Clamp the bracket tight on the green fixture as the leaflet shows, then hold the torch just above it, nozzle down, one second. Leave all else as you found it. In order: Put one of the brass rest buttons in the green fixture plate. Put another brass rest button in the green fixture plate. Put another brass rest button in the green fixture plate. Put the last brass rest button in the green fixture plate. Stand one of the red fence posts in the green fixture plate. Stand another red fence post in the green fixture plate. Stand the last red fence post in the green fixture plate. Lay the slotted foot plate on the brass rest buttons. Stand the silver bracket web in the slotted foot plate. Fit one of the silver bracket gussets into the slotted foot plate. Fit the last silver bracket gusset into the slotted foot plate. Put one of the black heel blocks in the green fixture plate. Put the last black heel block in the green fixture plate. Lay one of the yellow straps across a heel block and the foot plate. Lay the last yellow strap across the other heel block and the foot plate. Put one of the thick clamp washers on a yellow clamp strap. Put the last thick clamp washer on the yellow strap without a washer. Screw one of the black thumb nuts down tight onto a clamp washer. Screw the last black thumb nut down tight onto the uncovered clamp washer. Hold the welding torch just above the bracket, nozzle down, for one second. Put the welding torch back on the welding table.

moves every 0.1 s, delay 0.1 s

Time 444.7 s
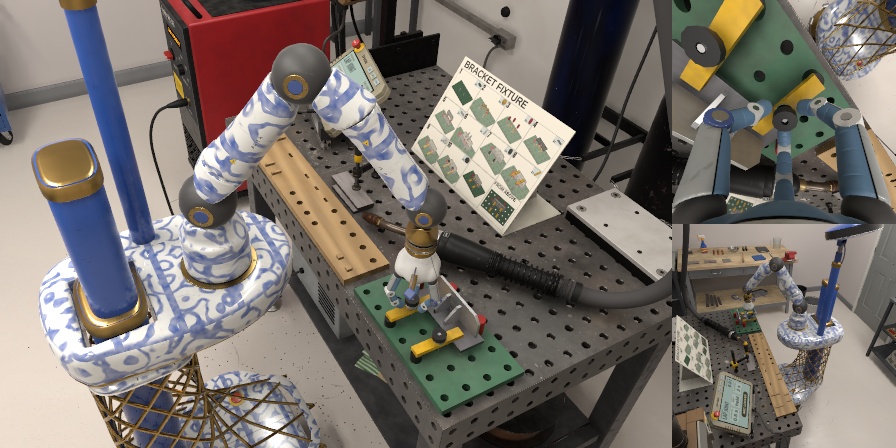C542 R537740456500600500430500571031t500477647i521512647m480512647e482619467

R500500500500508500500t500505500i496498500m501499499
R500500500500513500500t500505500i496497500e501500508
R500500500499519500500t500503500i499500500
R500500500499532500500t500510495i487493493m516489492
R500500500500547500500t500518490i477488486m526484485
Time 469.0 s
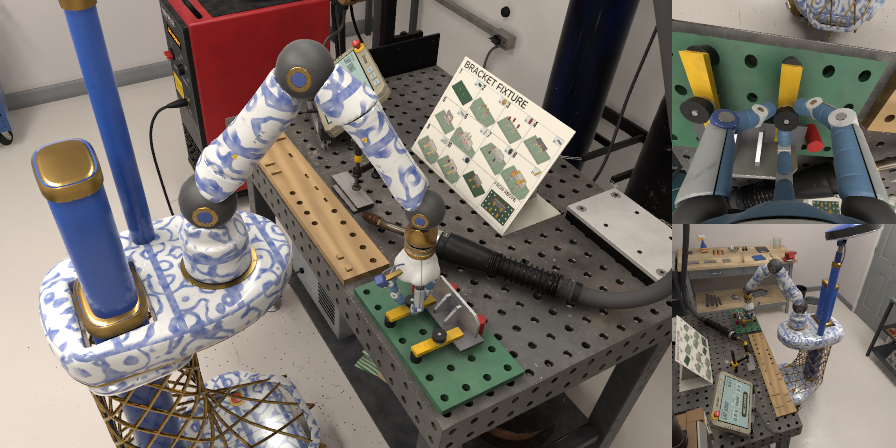C542 R537741456500600500501500600026t500482646i520509647m480512646e484620474

R501500500500559500500t500526484i467484476m533481476e504505519
R501499500500560500500t500525485i466486477m531482478
R502499501499558500500i464489477
R502499501499558500500i463491477m528482479
R503499501500559500500i463492477
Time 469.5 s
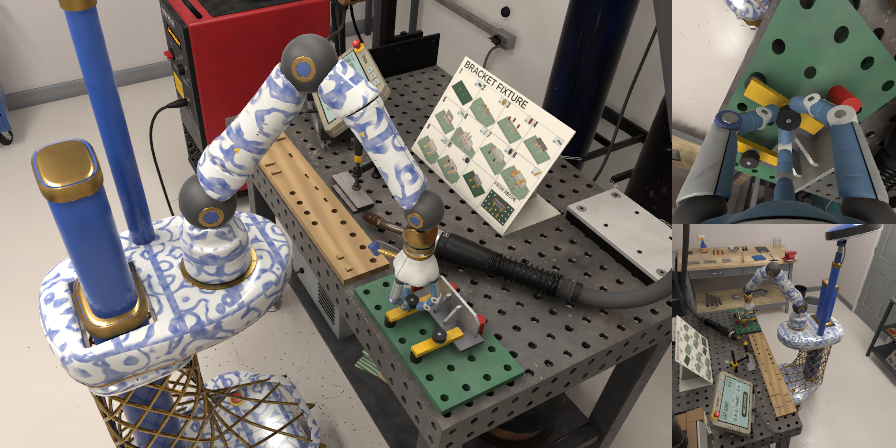C542 R536742455500600500588500547020t500486645i522503645m485511645e486622483

R504499500500559500500
R504499499499559499500i463493477e505509522
R505499498499559499500e505510523
R505499498499558499500i462495477
R505499496499547499500
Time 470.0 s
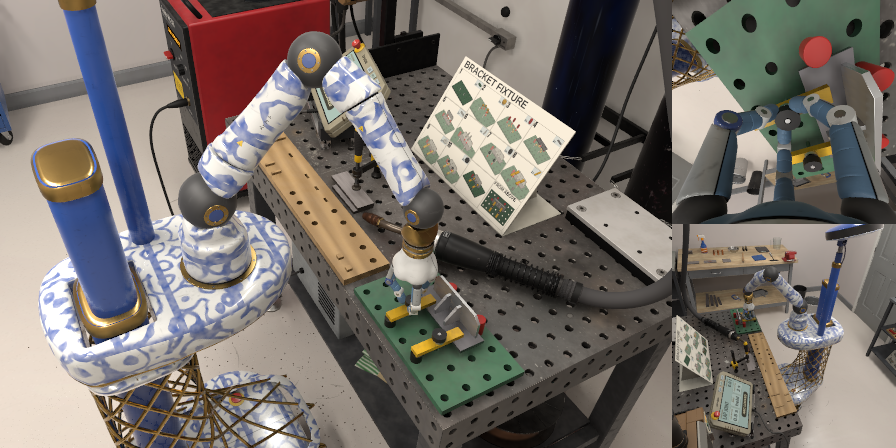C542 R536742457499600500584501446020t500485646i521503645m485509645e488626493

R504499496499535499500
R504499495499530499500
R504499495499529499500
R504499494499529500500t501525484i462496477
R504499494499529500500
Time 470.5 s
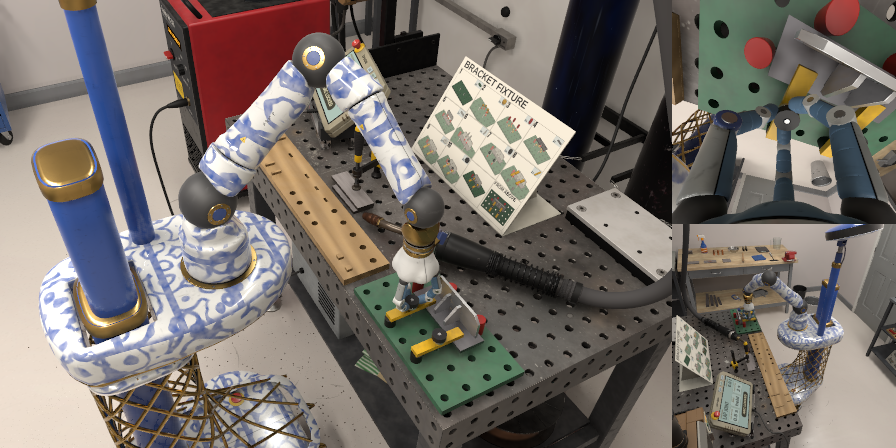C542 R536742457500600500533501405020t500485646i521503645m484509645e489630500

R503499494499529499500i466490478m530483478e504509510
R503498493499529499500e503509511
R503498493499529499500
R504498493499528499500
R504498493499522499500
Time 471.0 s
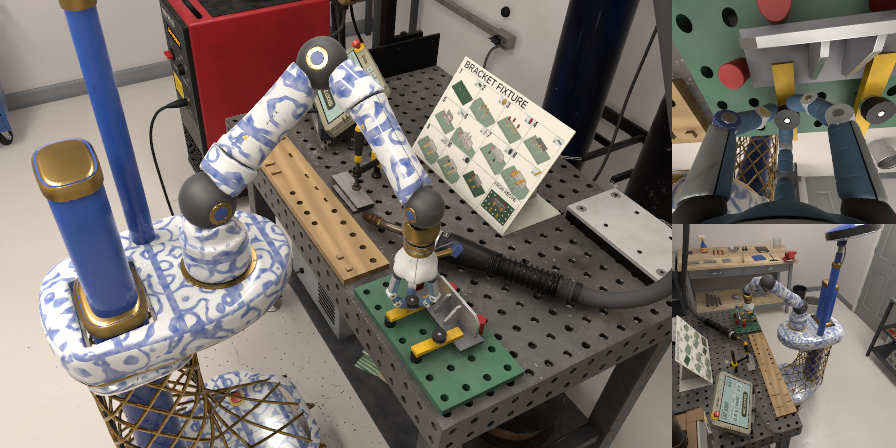C542 R536742458499600501482501402021t500484646i522499645m486511645e490634505

R504498492499515500500
R503498492498511500500
R503498492498510499500
R503498491499510499500
R504498491499511499500
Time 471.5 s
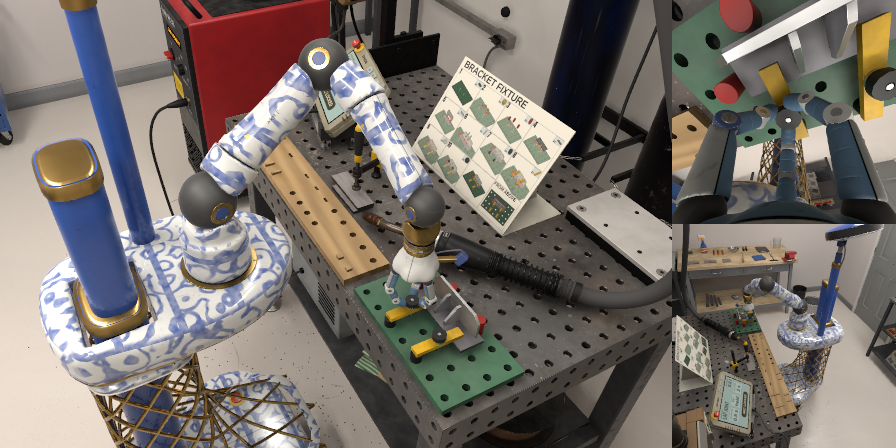C542 R536742458499600501457500410020t500485645i521495643m489513645e491636507

R504498491499511499500
R503498491498511499500
R503498490498511499500i467499481m524478479
R503498490499511499500
R503498490499510500500
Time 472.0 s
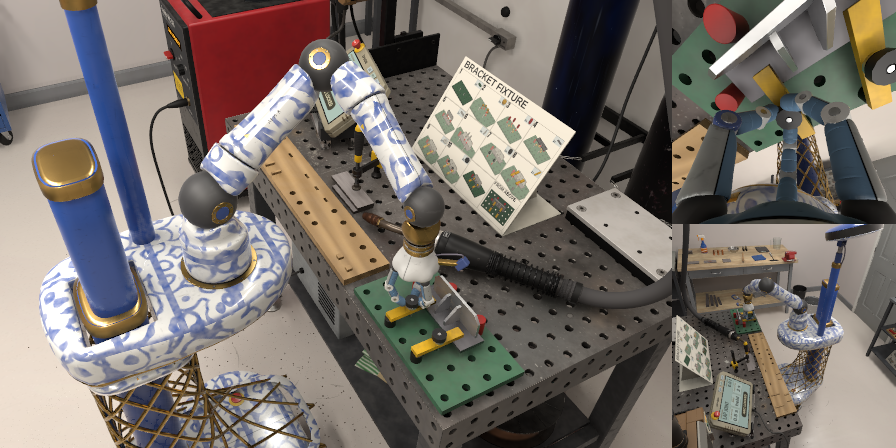C542 R536742458499600501442500419020t500485645i519492642m490515644e491637509

R500498492499511500500t500525485i474503486m526476478
R499498492499517499500
R499498492499524499500e503508507
R499498492499528500500
R499498492499528500500
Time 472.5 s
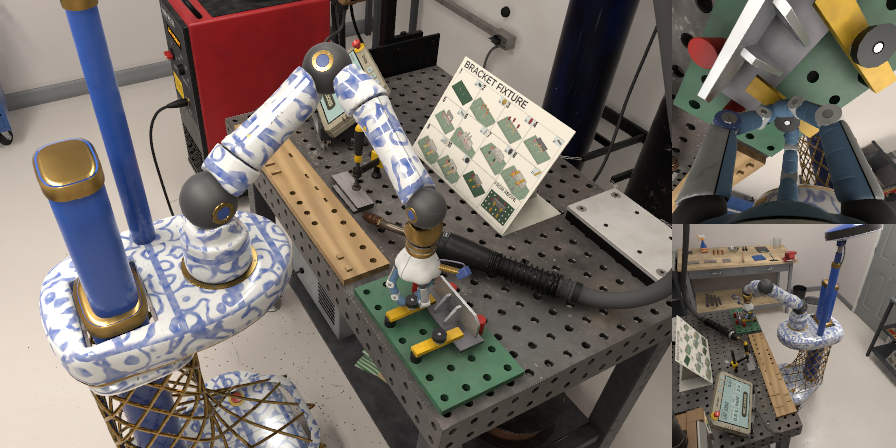C542 R537742458499600501418500442018t500486645i510488637m491519644e492641512

R499498492499529500500i481506492
R499499491499528500500
R499499491499522500500
R498499491499515500500
R498499491499511501500
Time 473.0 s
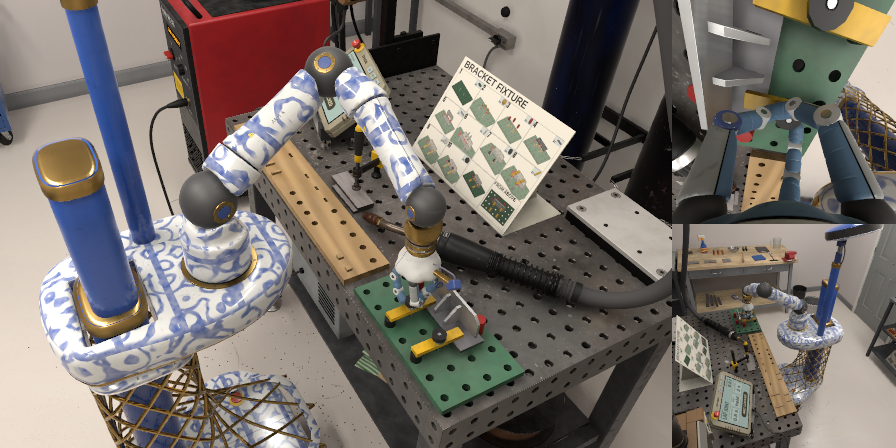C542 R538742458500600501402501480019t500485645i509487636m495521643e493643514

R498499491499511501500
R498499491499511501500
R497499491500511500500i481507492e504506501
R497499491500511500500e504506501
R497499491500511501500m516470481
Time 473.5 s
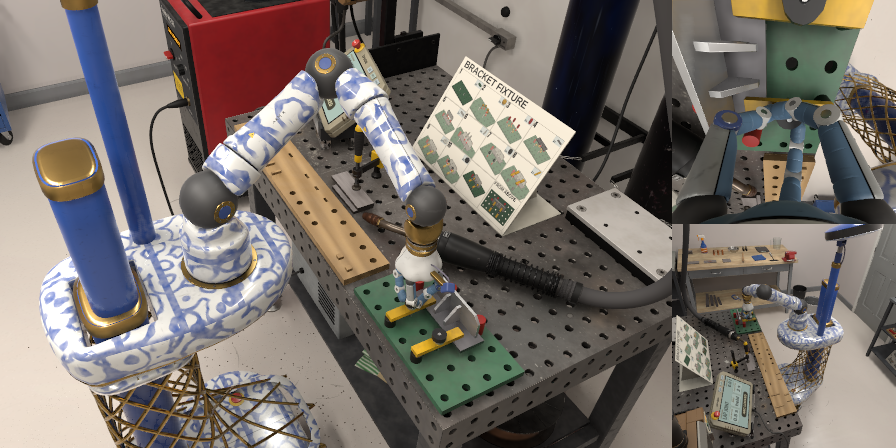C542 R538742458501600501400501497019t500485645i509487636m497522643e493645516

R497499491499511501500
R496499491500510501500
R496500491500510501500i482507493
R496500492500512501500
R496500493500518501500
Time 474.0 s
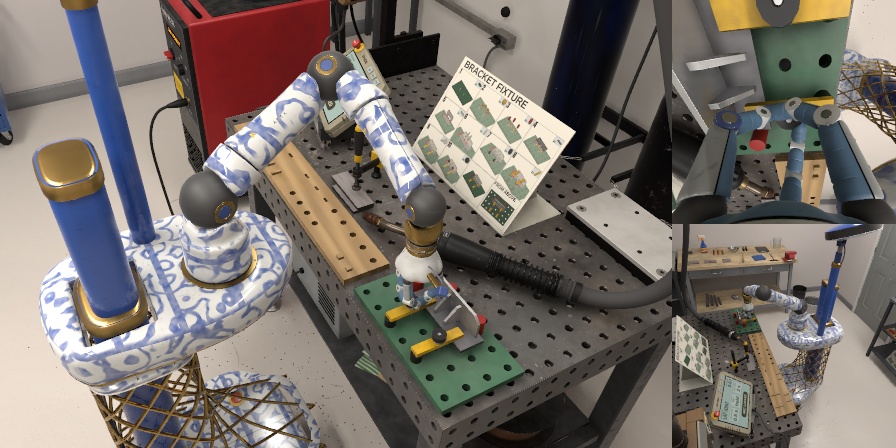C542 R538741457501600501401501514020t500485646i508487635m498523642e493647517

R497501494500523501500
R498501495500517502500t500527484i480506493m517469480
R498501496
Ri480505493m514468482
hold
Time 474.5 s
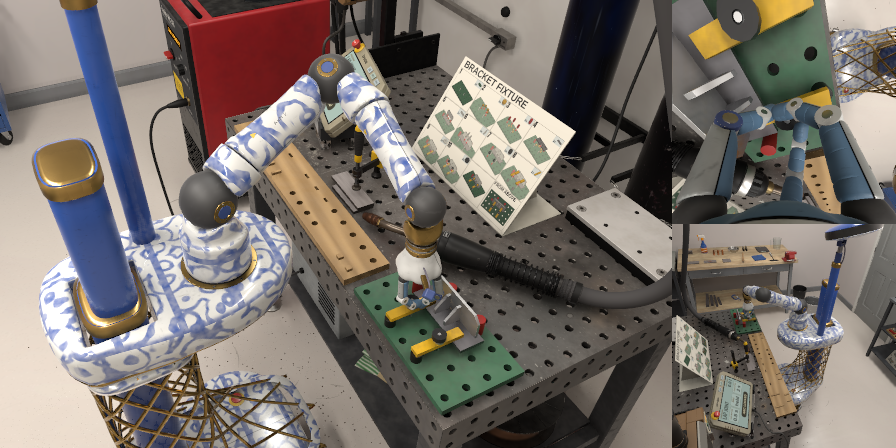C542 R538741457501600500408501540018t500486646i508489635m502523641e494649518

Ri481502491m508473487
R497502496500498500500t500518490i487506497m501477494
R497501497500496500500t500500497i503515506m485487504
R498501497500493501500t500486500i516522510m471495509
R498501497500490501500t500484500i520524510m467497509
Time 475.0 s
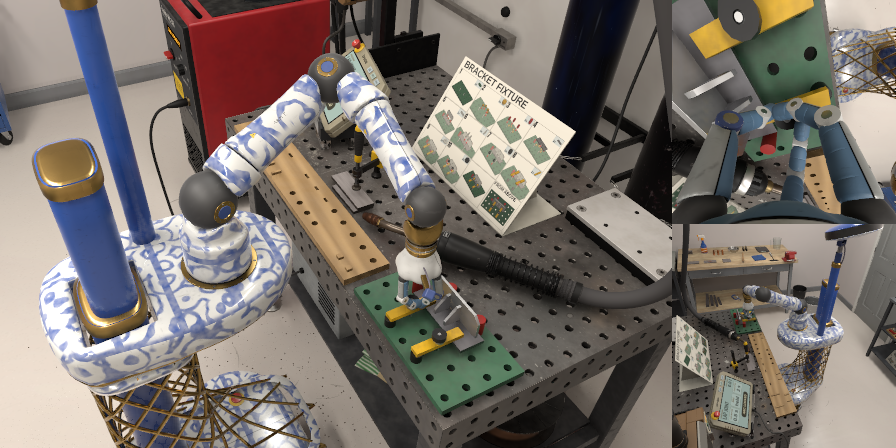C542 R537741456501600500408501538018t500484646i508489636m506520638e494648518

R500502501500486500500t500486501i522524509m466498508
R502503502500481500500t500495501i509512503m468498507e499497498
R501502500500476500500i502505501m480498503
R499500499500475500500t500501500i498500500m499497500
R499499500500483500500t500501500m507497499
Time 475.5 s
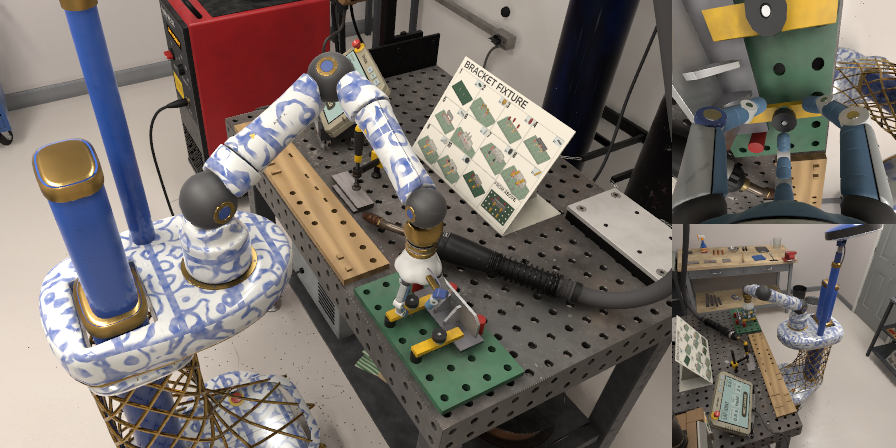C542 R537741456500600500401500511052t500469647i528516647m466518647e494646516

Rm509498499
hold
R500500500500500500500
hold
hold
R500500500500490500500
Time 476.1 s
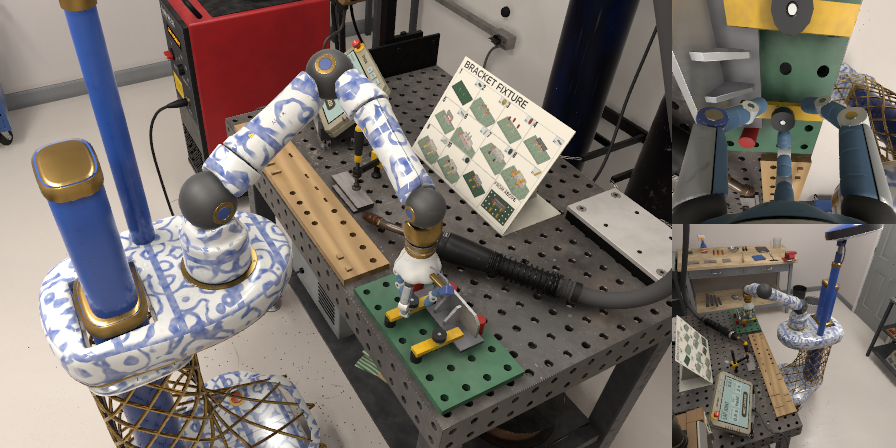C542 R537741456500600500400500496045t500470647i527515647m474515647e493645515

R500500500500478500500
R500500500500462500500e498490492
R500500500500450501500
R500499500500444501500
R500499500500442500500
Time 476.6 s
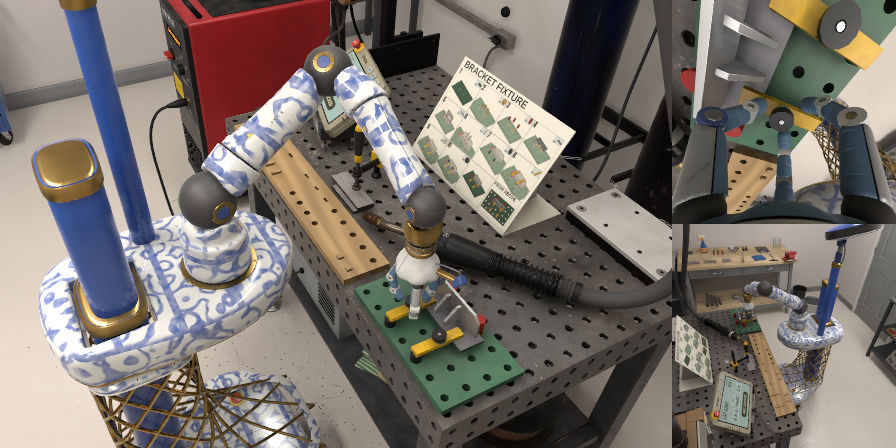C542 R537741456500600500420499441045t500470647i527515647m474515647e492639510

R499499500501442500500e495484483
R499500500501442500500
R500500500500442500500
R500500500500442500500
R500500500500442500500
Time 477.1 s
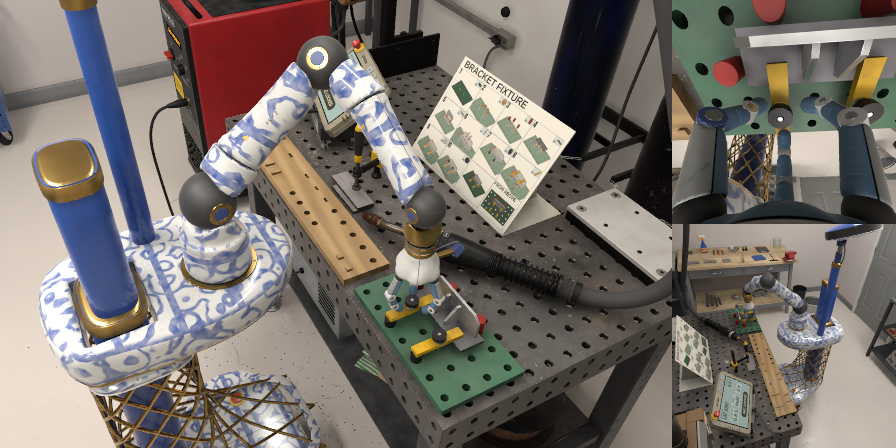C542 R537741456500600500501500400045t500470647i527515647m474515647e490632502

R500499500500446500500e496490483
R500499500500465500500
hold
R500500500500498501500
hold
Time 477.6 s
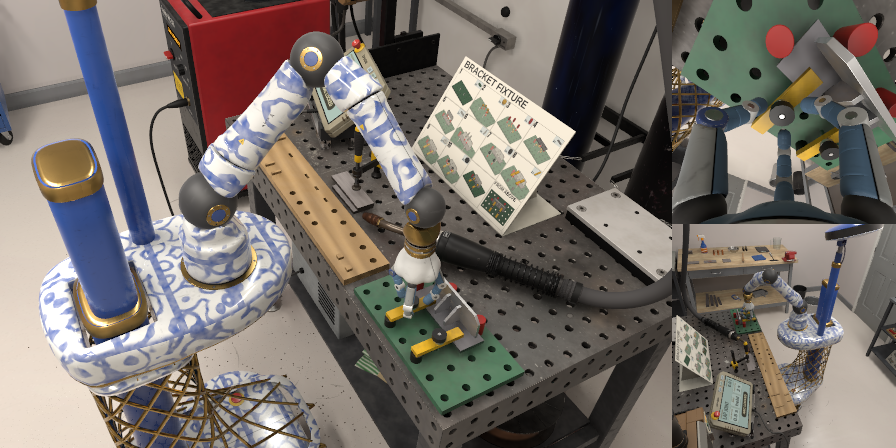C542 R537741456500600500567499426045t500470647i527515647m474515647e488627496

hold
R500502501t500503500i497499500m502498500
R499503502t500506500i495498500m504497500
R499503502i495498500m504497500
R499502502t500506500i495497500m504498500
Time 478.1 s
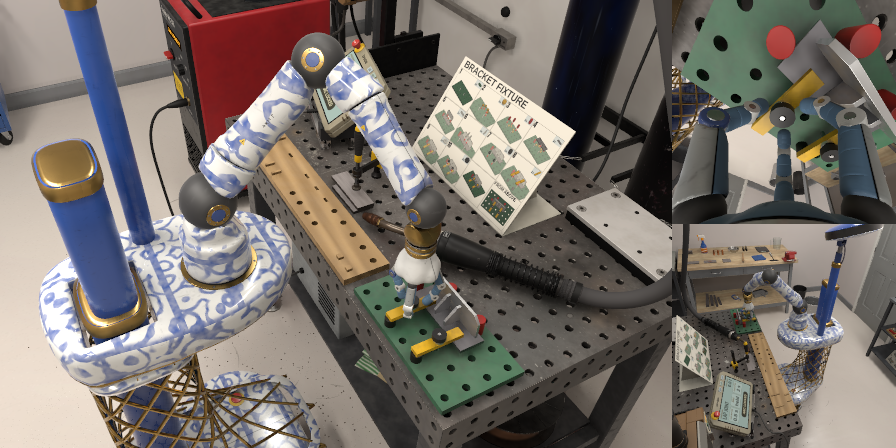C542 R537742456499600499568500426040t500473647i524514647m475514647e488628496

Rt500506500i495497500m504498500
Rt500506500i495497500m504498500
R500500500t500501500i495497500m504497500
Ri500500499m504497500
Rm505497500
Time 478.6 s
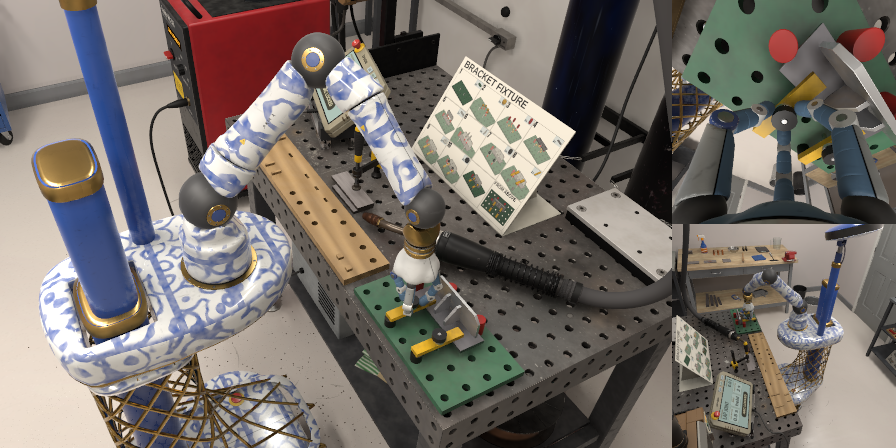C542 R537742457500600500568500426027t500479647i519511648m481511647e488628496

Rt500503499i497498499m502500500
Rt500513495i484491493m512494493
Rt500518492i477486488m519489488
Rt500521489i474484483m523486484
Ri475485484
Rm523487485
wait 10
Rt500521489i473485483m524485483
hold
Rt500523487i471483480m527484480
Rt500520490i475486485m523487485
Rt500523487i471483480m527484481
Rt500519490i475486485m523486485
Rt500522488i472484482m525485482
Rt500521489i473485483m524485483
Rt500522488i472484482m526485482
Rt500524486i469482479m528483479
Rt500527484i467481476m531482476
R500499499500501500500
R500499499500505500500
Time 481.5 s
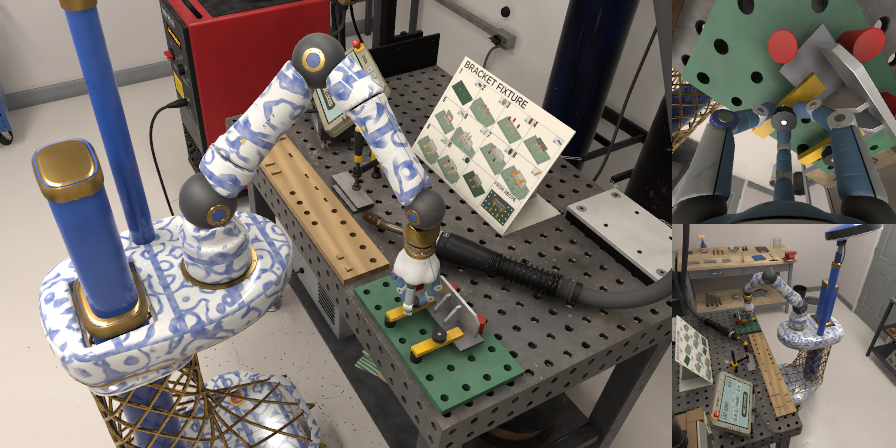C542 R537742457500600500567500426022t500481646i517510646m484509646e488628496

R500499499500510500500
R500499499500513500500
R500499500500514500500
R500499500500514499500m528480477
R500499500500514500500
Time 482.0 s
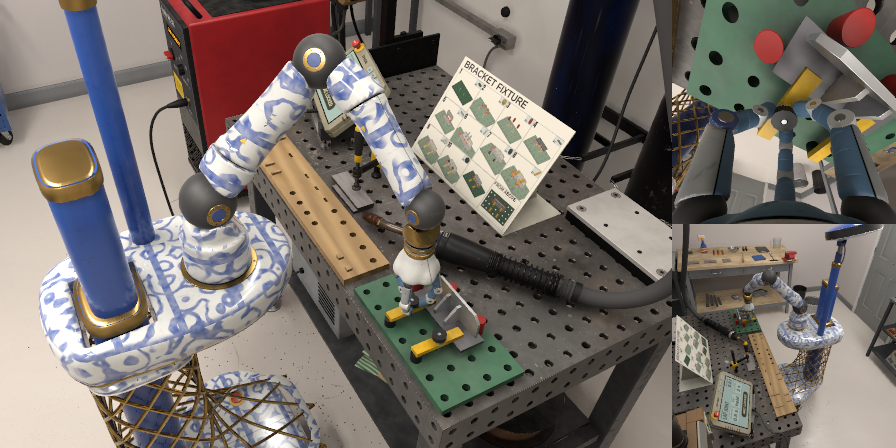C542 R537742457500600500552500415022t500481646i518509646m487511645e489629497

R500499500500514500500i465484475m527478477
R501499500500513500500
R501499500499513500500i464486475m525476477
R501499500499513500500i463487475m524474477
R501499500500511500500
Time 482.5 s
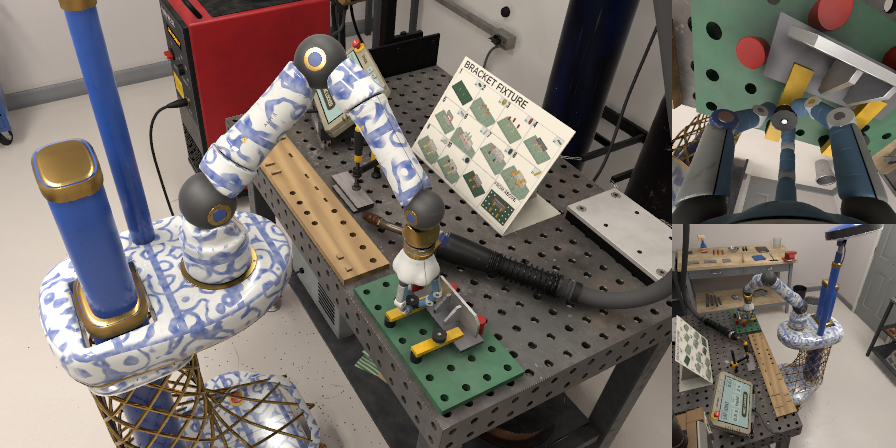C542 R536742457500600500531500405022t500481646i519506646m489513645e489630499

R501499500500508500500t501527484i462489475m522472477
R501499500500506500500
R501499500500505500500t501527484i461491475m521470477
R501499499500505500500
R500500500500500500500t501527484i461492475m520469477
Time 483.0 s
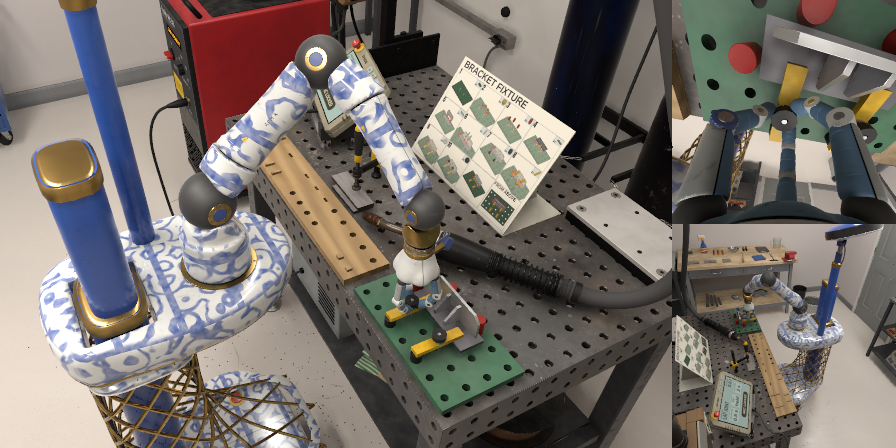C542 R536742457500600500521501402022t500481646i519506646m489514645e490631500

hold
Rt501527484i461492475m520467476
Rt501527484
Rt501527484m520467476
Rt502527484i463489476m520467476
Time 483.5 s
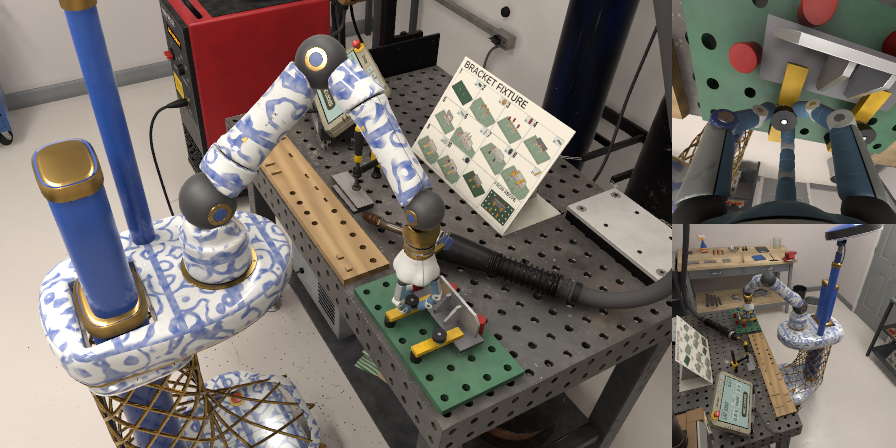C542 R537742457500600501522501403021t500481646i517509646m488513645e490631500

Rt502527484
R500500500500502500500t502527484i464489476m519466476
R500500500500505500500t502527484
R500500501500509500500t502527484i464490476
R500500501500511500500t502528484m519466476
R500500501500511500500t502528484i464490477m519465476
R500500501500509500500t502528484
